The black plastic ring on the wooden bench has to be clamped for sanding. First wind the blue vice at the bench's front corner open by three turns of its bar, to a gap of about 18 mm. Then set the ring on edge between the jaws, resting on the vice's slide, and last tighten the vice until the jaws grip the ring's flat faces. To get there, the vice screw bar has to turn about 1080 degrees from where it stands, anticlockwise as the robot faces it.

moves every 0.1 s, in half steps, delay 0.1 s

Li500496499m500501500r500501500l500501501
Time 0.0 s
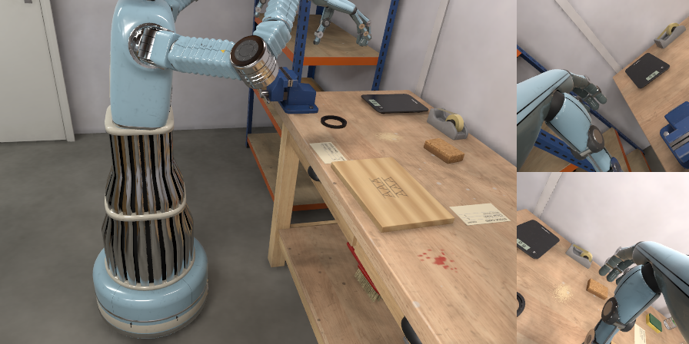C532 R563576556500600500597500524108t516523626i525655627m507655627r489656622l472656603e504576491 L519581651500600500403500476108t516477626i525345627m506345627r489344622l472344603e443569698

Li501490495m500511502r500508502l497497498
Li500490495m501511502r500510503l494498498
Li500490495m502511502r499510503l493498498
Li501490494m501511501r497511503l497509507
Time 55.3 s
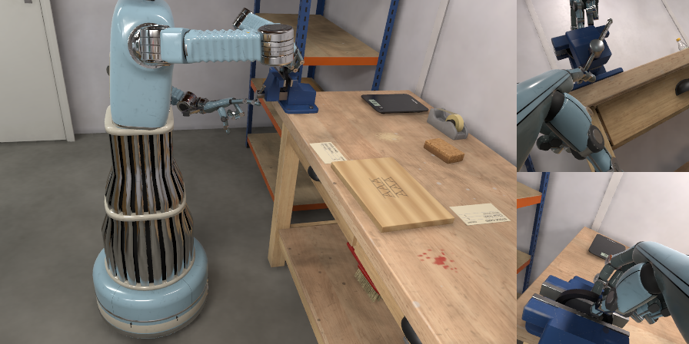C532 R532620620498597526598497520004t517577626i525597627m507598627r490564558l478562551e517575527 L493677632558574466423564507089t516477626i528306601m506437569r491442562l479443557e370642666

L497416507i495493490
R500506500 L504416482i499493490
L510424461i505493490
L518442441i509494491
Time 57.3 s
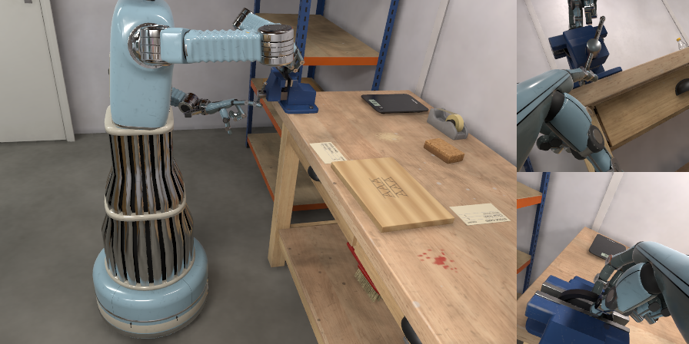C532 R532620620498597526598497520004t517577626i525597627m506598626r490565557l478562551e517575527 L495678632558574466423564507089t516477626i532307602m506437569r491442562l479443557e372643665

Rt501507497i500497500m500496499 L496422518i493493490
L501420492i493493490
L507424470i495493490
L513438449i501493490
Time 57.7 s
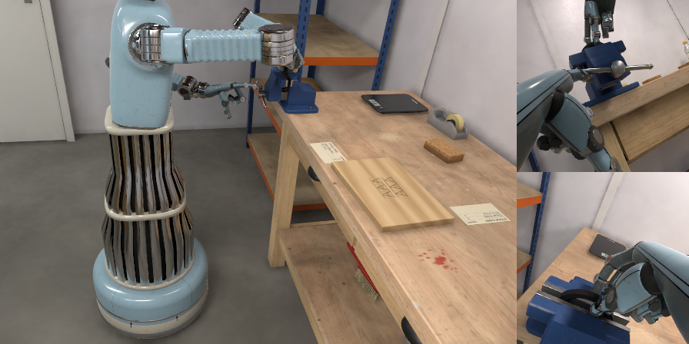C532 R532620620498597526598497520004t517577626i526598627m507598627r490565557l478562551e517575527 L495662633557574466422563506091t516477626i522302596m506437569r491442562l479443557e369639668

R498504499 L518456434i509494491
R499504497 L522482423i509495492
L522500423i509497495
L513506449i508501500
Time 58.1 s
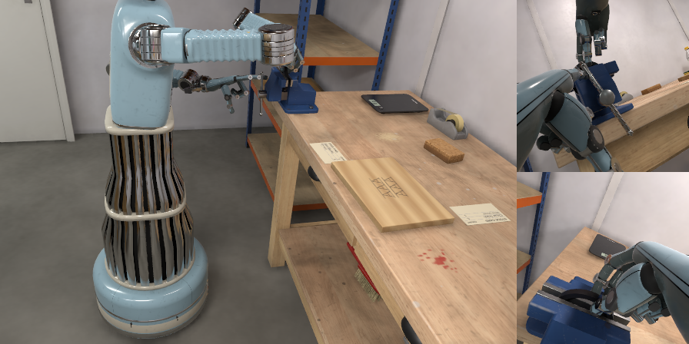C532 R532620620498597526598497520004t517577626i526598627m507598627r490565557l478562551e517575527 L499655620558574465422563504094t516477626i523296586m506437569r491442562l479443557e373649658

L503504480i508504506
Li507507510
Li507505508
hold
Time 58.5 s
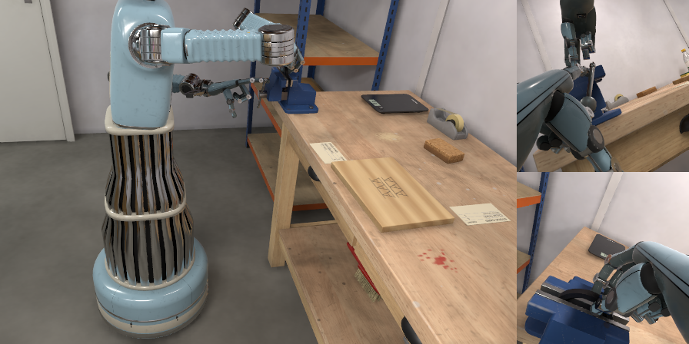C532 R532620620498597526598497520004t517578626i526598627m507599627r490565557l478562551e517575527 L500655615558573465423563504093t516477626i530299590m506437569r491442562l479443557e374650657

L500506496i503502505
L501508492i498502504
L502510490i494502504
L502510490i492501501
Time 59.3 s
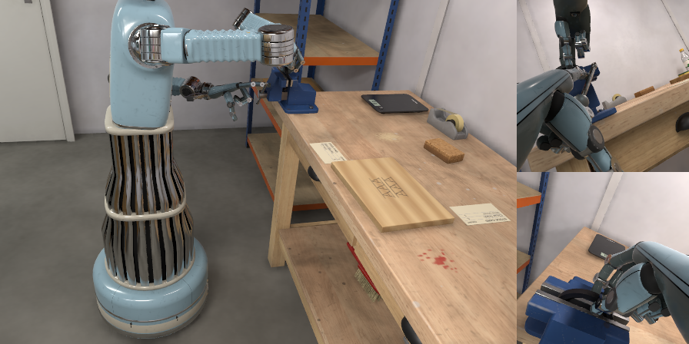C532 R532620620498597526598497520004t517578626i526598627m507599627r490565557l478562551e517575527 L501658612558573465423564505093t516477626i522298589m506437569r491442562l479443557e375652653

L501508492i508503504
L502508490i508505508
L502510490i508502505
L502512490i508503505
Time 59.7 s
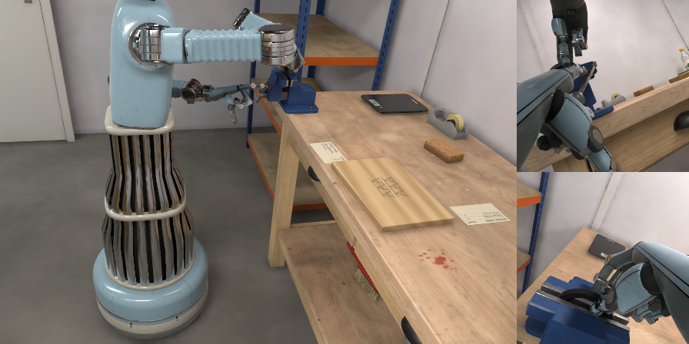C532 R532620620498597526598497520004t517578626i526598627m507599627r490565557l478562551e517575527 L502660611559573465423564504093t516477626i528297589m506437569r491442562l479443557e375653652

L500512489i508503505
L500514489i507506509
L502516490
L502516490
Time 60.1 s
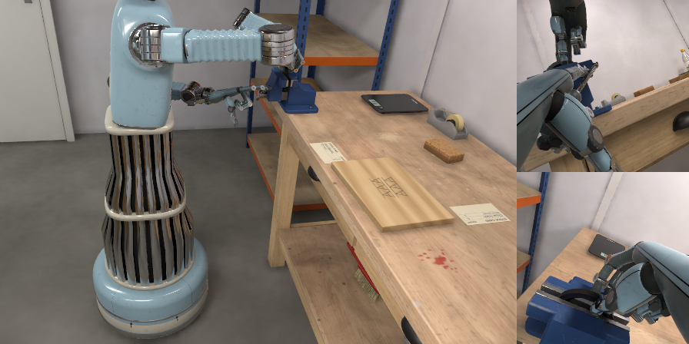C532 R532620620498597526598497520004t517578626i526598627m507599627r490565557l478562551e517575527 L502661610559572464423564503094t516477626i529296587m506437569r491442562l479443557e376654650

R501500498500500500500 L498498499504502501500
L496496499
R499500497 Li504507510
L500504496i502507510
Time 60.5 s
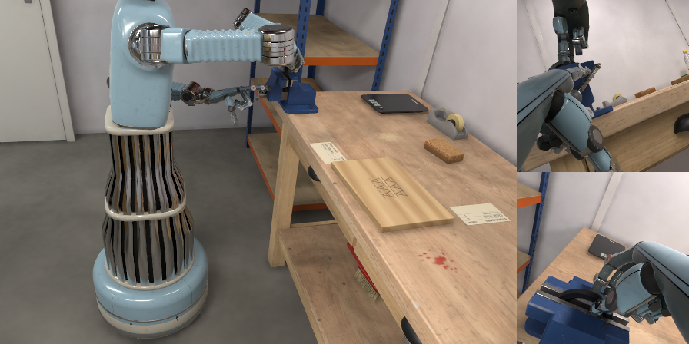C532 R533620620498597526598497520004t517578626i526598627m507599627r490565557l478562551e517575527 L502660610560572464424564502093t516477626i531298590m506437569r491442562l479443557e375654650

Li501507510
Li500507509
Rt500503499i499497499m500497499 L498506495507504503500i499506508
Rt500501500i500499500m500499500
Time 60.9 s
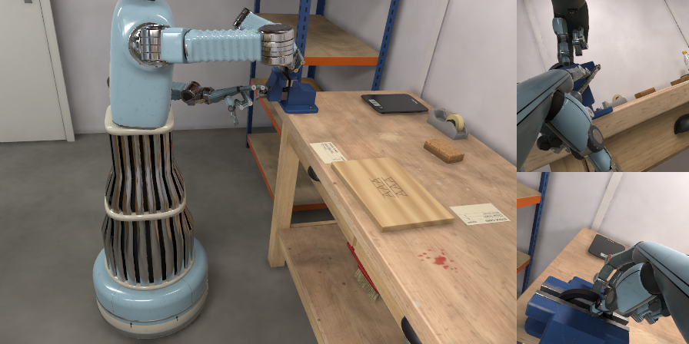C532 R533620620498597526598497520004t517578626i526598627m507599627r490565557l478562551e517575527 L502660610560572464424565503092t516477626i527300593m506437569r491442562l479443557e376653650

Rt500498500i500502500m500502500 Li502505508
Rt500496500i500504500m500504500 Li505505507
Rt500495502i501511500m500509500r500499502l500500502 Li507505507
Rt500486502i499521500m500521500
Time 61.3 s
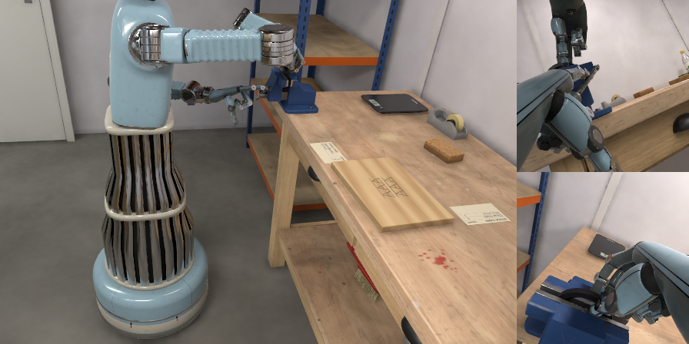C532 R532620620498597526598497520018t517572627i527607628m507606627r490564558l478562552e517575527 L502660610559572464423564504092t516477626i529300593m506437569r491442562l479443557e376653651

Rt500473502i500527500m500523501r500499509l501500505 Li507505507
Rt500479501i499522499m500521500r500499506l502499508 Li506504505
Rt499486500i500511499m500512499 Li505503504
Rr500498505l501501503 Li504502503
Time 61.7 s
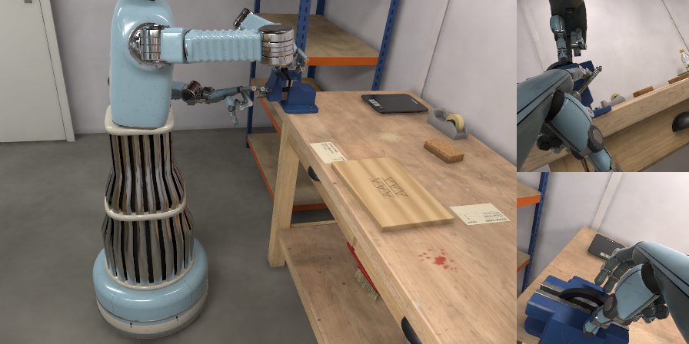C532 R532620620498597526598497520066t516548629i526631627m507630628r491563565l479561559e517575527 L502660610559573464423564504092t516477626i530300594m506437569r491442562l479443557e376653651

Rt500498498l501500502 Li503501502
Rr500499504l501500502 Li501501501
Rr500501502l501499503 Li500501502
Li499502502
R501496498r500501501 L497500503506502502500
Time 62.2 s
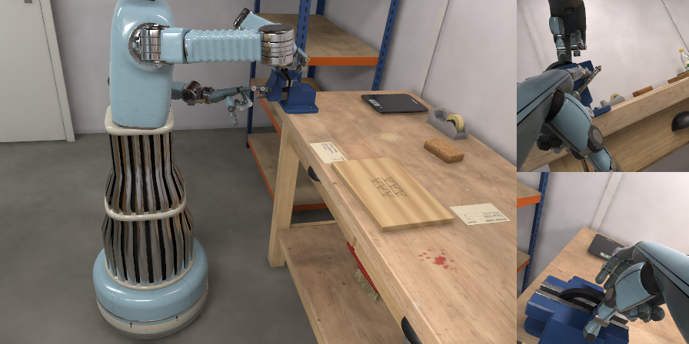C532 R532620620498597526598497520069t516546628i526632627m507632627r491562570l479561562e517575527 L502660610559573464423564504093t516477626i529298591m506437569r491442562l479443557e376653651

R501488496r500501501 L493494508507504503500i500502502
R504476491 L481488510507504503500i501502503
R506462485 L461486507
R509452476500498500500 L448488508i501501502
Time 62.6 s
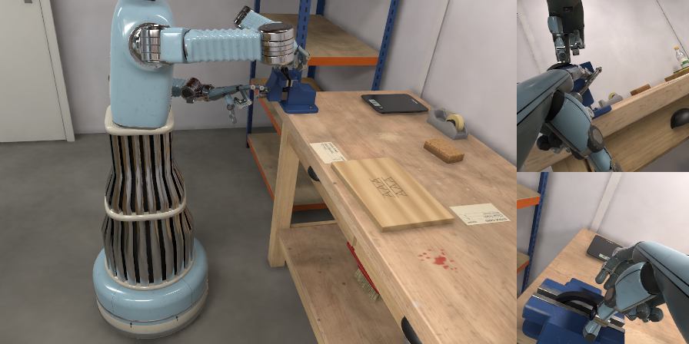C532 R533615618498597526598497520069t516546628i526632627m507632627r491563571l479561563e516572525 L498658612556575466422562508092t516477626i529301594m506437569r491442562l479443557e372649655

R513448466500496500500 L446496518503502499500i501500501
R519452454500490500500 L453502536i500499498
R526460441500484500500e472482410 L463506559500500500500
R532466433500482500500e461482400 L475510566i499499498
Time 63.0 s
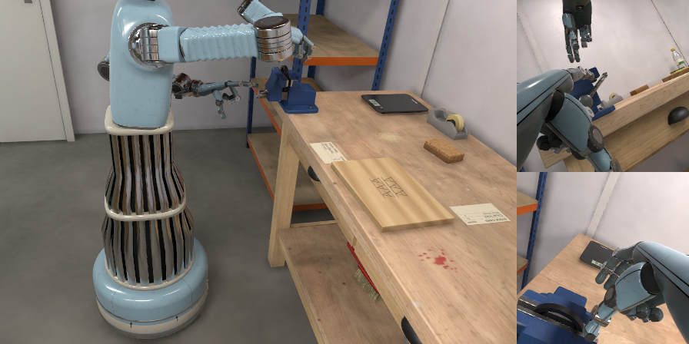C532 R537606610497597526597497525069t516546628i526632627m507632627r491563571l479561563e512568510 L488658618556575467422562509092t516477626i529301594m506437569r491442562l479443557e362638661

R532470431500482500500 L484508554
R529474440500484500500 L490506537
R521482456500488500500 L496504518
R512490474500492500500 L500502506
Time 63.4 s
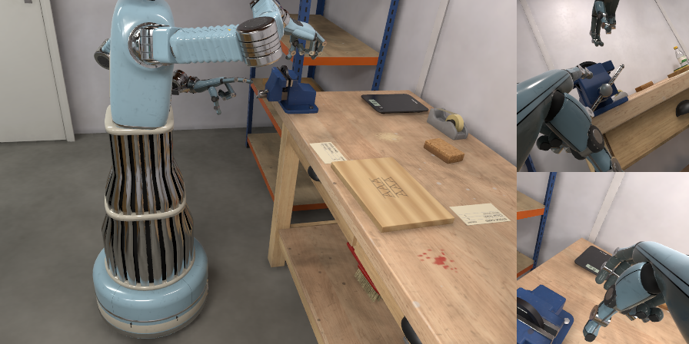C532 R543599596494597525593496537069t516546628i526632627m507632627r491563571l479561563e503566494 L485660628556576466422562509092t516477626i529300592m506437569r491442562l479443557e360633666

hold
R501498498
R500500500
hold
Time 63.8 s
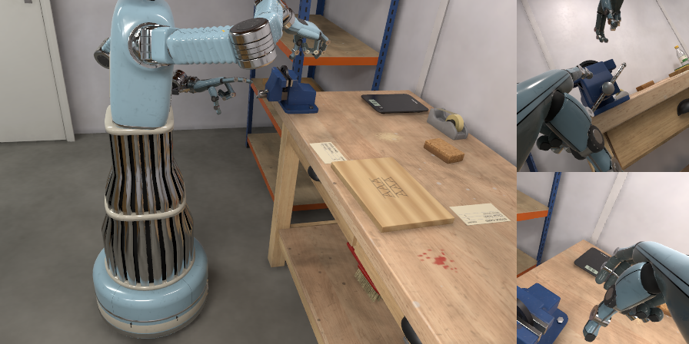C532 R544599594493597525592497540069t516546628i526632627m507632627r491563571l479561563e502566492 L485660628556576467422562509092t516477626i529300592m506437569r491442562l479443557e360633665

hold
hold
hold
hold
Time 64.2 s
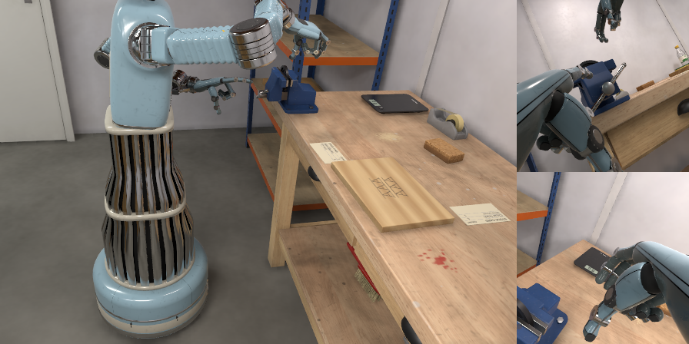C532 R544599594493597525592497540069t516546628i526632627m507632627r491563571l479561563e502566492 L485660628556576467422562509092t516477626i529300592m506437569r491442562l479443557e360633665

hold
hold
hold
hold
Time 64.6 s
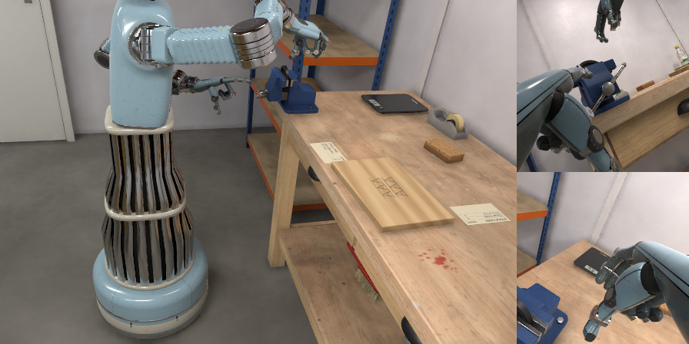C532 R544599594493597525592497540069t516546628i526632627m507632627r491563571l479561563e502566492 L485660628556576467422562509092t516477626i529300592m506437569r491442562l479443557e360633665

done
